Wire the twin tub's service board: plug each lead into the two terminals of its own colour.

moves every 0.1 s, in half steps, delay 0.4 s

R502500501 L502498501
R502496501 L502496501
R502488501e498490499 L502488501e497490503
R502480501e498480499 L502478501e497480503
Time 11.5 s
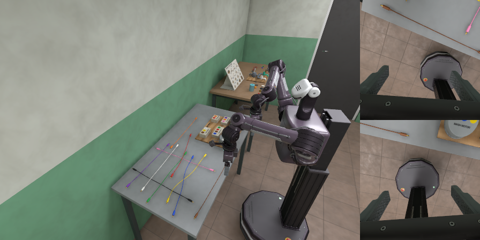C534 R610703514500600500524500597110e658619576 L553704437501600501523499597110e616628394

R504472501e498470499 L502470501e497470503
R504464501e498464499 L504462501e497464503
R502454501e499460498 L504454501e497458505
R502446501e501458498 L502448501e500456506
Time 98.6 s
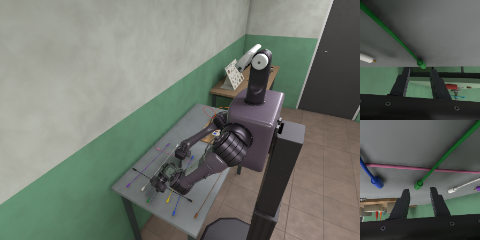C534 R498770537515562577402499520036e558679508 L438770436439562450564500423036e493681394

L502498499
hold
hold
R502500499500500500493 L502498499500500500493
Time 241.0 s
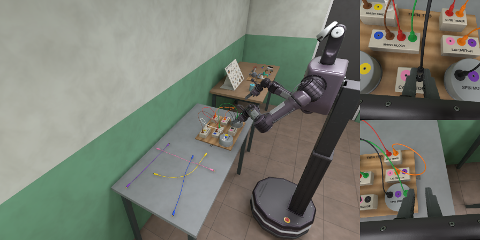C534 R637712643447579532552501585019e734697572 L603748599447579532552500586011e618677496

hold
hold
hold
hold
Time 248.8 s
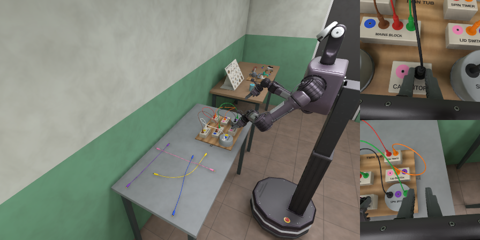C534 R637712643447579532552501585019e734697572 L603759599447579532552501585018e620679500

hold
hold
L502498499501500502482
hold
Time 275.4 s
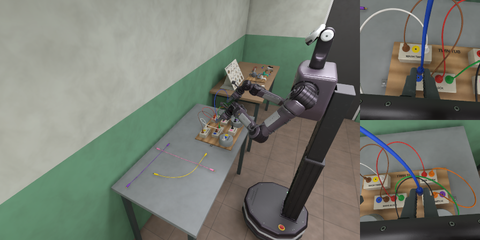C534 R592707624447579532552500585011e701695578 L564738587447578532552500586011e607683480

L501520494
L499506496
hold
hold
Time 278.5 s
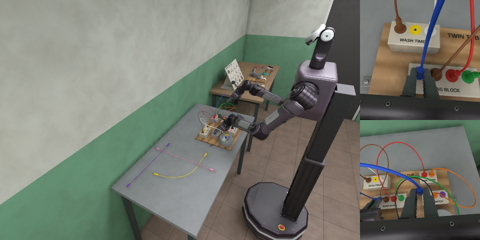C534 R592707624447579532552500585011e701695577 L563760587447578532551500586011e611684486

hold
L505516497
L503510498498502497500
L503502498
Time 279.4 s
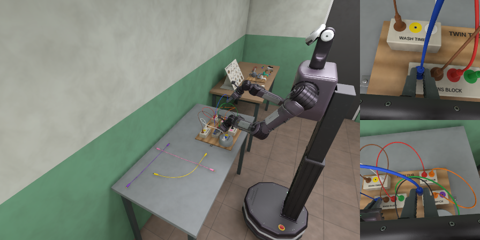C534 R592707624447579532552500585011e701696578 L563762587447579531551501586011e611685487

hold
L503496501500500500510
L503496501500500500508
hold
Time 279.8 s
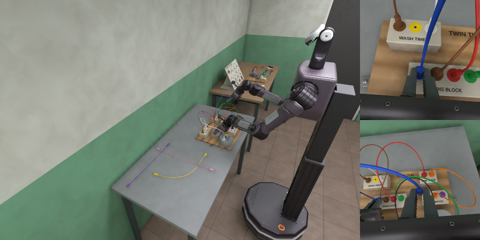C534 R592707624447579532552500585011e701696577 L563762587447579531552501586011e611684487

hold
L503496493
L509486489
L519470485e489500476
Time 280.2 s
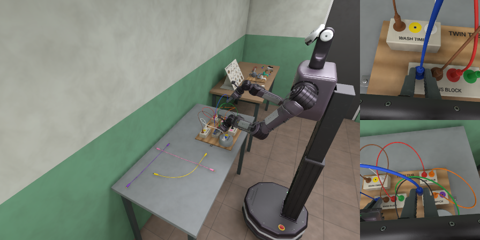C534 R592707624447579532552500585011e701695577 L564761587447579531552501586021e611684487

L527438482
L528410481
L522386486
L511370491
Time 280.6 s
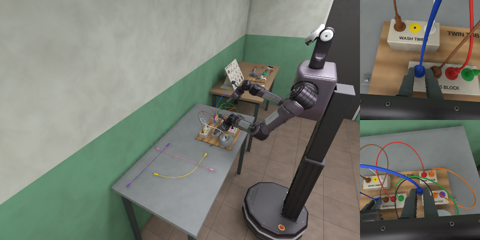C534 R592707624447579532552500585011e701696577 L565759586447579531552501586019e611685486

L504366495
R502500496 L499372496500500500500
R501500483 L492390484
R499498462 L481416464
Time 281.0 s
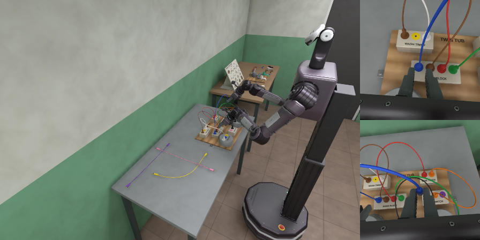C534 R592707624447579532552500585011e701696577 L570734583447579532552500586019e608685475

R496496428 L465454432
R492496397 L449482404
R490496375 L440496387
R489498363 L436498381
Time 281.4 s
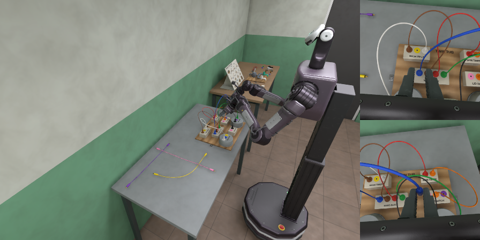C534 R592707621447579532552500585011e703695579 L568711579448579532552500585019e610686474

R490500361 L436500381e567522468
R490502365 L437500386
R492504376 L446500404
R492512390 L460498425
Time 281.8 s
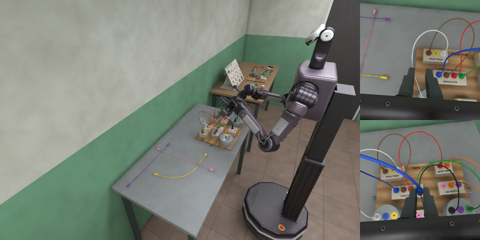C534 R590707599447579533552500585011e705692591 L557708560448579532552500586019e618690464

R487534425 L477496455
R482560462 L492498481
R477584494 L499498496
R476598511
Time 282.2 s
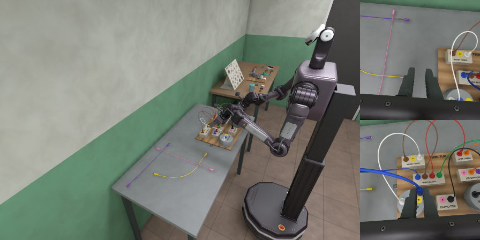C534 R588708571447579533552500585011e690683604 L544709537448579532552500585019e633695461

R483602511
R493602507
R498592501
R503576501
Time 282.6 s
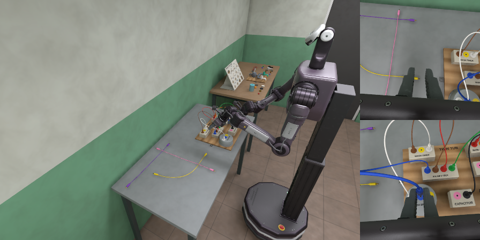C534 R583723565448579532552500585011e684684600 L542709533448579532552500586019e636696463

R503548501
R503522501
R503508501
hold
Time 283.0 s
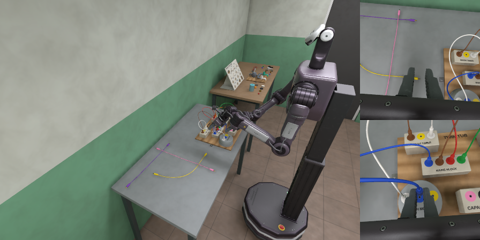C534 R581747566448579532552500585011e686688593 L542709533447579532552500586019e636696463

hold
R502496499
hold
hold
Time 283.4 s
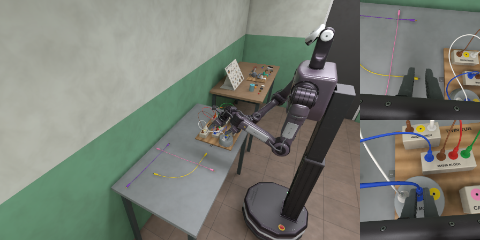C534 R581750566447579532552500585011e686688592 L542709533447579532552500586019e636696463

L504498502
hold
hold
hold
R502502499
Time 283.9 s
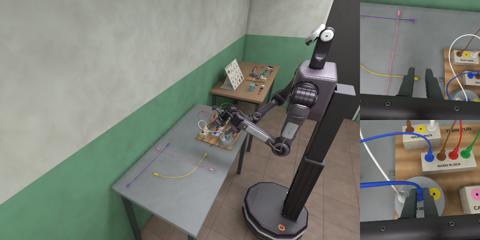C534 R581750566447579532552500585011e686688592 L542709533447579532552500586019e636696463

R502504496
R502508496
R502510496
R502512496
R502512499
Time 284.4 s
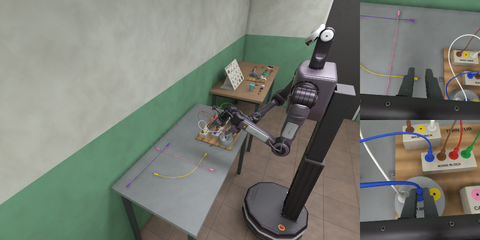C534 R581750566447579532552500585011e686688592 L542709533447579532552500586019e636695463

R503510501e496498501
R503506501
hold
hold
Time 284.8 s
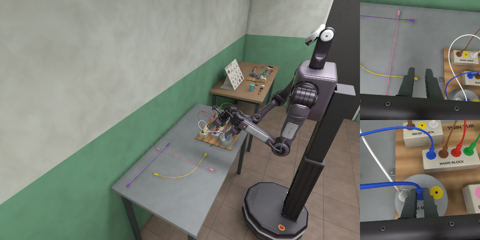C534 R581753565447579532552500585011e685689591 L542709533447579532552500586019e636695463

L503498501
hold
R503502501
R503506501
R504512499
R504516499
R504522499499500498500
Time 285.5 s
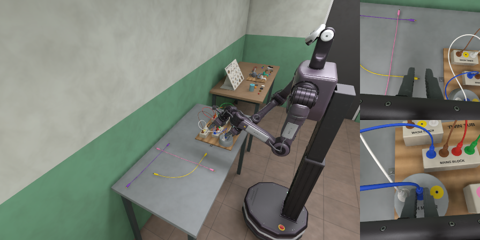C534 R581754565447579532552500585011e684688591 L542709533447579532552500586019e636695463

R504524499499500496500
R504522499
R506522501498498494500
R506520501
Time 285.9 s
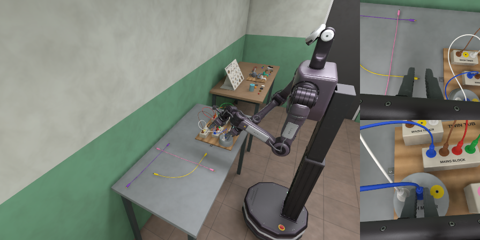C534 R581755565447578532552500585011e684688591 L543708533447579532552500586019e636695463

R504514499499498496500
R503508501
R503502501499500498500
R503496501
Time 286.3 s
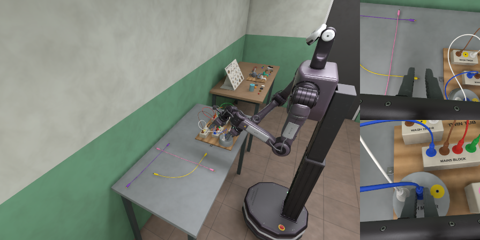C534 R581756565447578532552500585011e684689590 L543708533447579532552500586019e635695463

R503494501
hold
hold
R502494499501500502510
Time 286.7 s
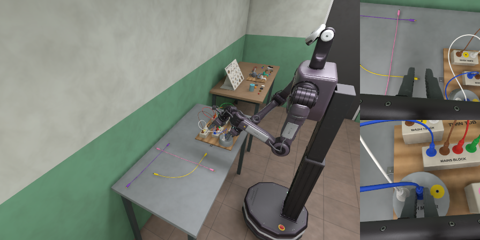C534 R581756565447579532552500585011e684689590 L542709533447579532552500586019e635696463

R502494499501500502508
hold
hold
hold
hold
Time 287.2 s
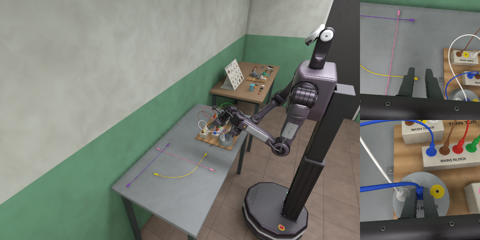C534 R581756565448579532552500585011e685689590 L542709533447579532552500586019e636696463

R509494499
R517480493
R526456488
R531428485
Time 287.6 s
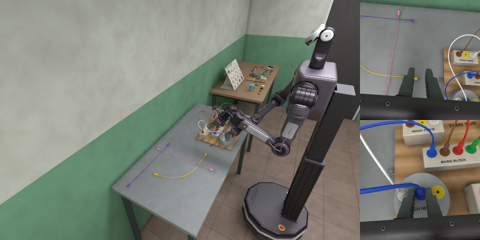C534 R580755565447579532552500585019e684688590 L542708533447579532552500586019e636695463

R528406484
R518390491
R508384497
R502384499500500500500
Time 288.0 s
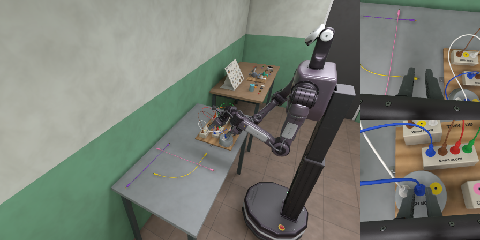C534 R583750564447579532552500585019e686688593 L542709533447579532552500586019e636695463

R503396512
R511416536
R522444569
R532474603
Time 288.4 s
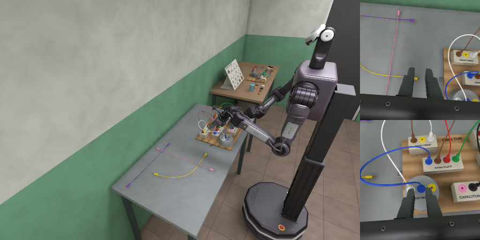C534 R587724561447579532552500586019e683683601 L542709533447579532552500586019e636695463

R538492623
R539498628
R535500611
R526502579
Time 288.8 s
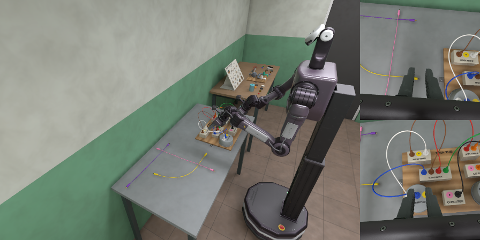C534 R589709569447579532552500586019e688682605 L542709533447579532552500586019e636695463

R514500543
R505500516
hold
hold
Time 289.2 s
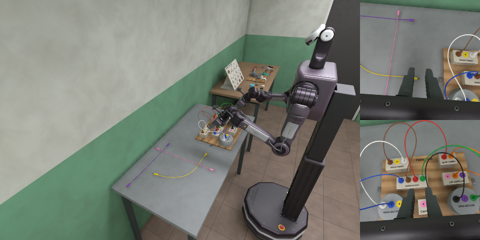C534 R598708598447579531552500586019e712692592 L543708533447579532552500586019e636695463

hold
B502500502
B506501509
B513502519
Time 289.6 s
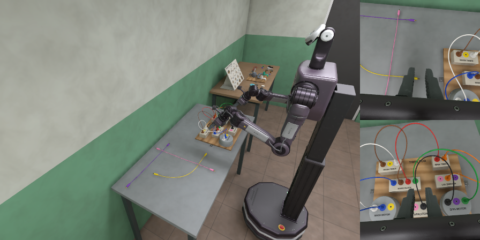C534 R599708601447579532552500586019e713692590 L542709533447579532552500586019e636695463

B521503529
B528503537
B534504545
B539506553
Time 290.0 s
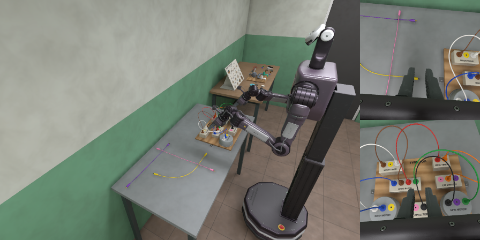C534 R597708601447579531551500586019e711692591 L542708532447579531551500586019e635695463

B543507559
B546508564
B549508567
B551509570
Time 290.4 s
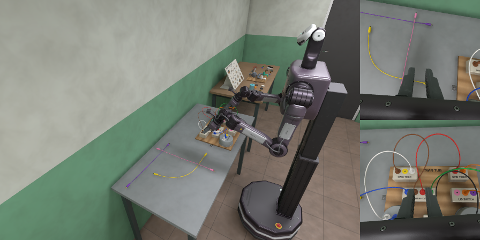C534 R576708594444579525541500591019e691692596 L529709520444579525541500591019e629695461

B552509571
B551509571
B550509569
B548508566
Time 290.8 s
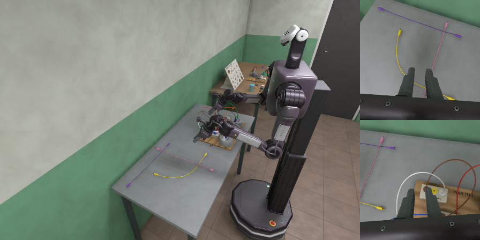C534 R538708574440579512520500598019e645692602 L508708492440579512520500598019e618695456

B545507562
B541506557
B536506549
B530505542
